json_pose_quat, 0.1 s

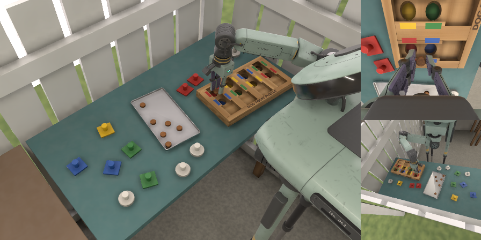R 603 -97 88, 1 0 -100, -100 2 -1, 23. Base. Camera -24 569 996, 50 -38 -78, -61 -80 0
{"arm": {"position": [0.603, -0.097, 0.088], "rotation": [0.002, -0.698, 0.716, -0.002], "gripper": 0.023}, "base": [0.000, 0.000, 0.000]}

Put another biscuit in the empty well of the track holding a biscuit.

{"arm": {"position": [0.597, -0.149, 0.090], "rotation": [-0.001, -0.698, 0.716, -0.003], "gripper": 0.022}}
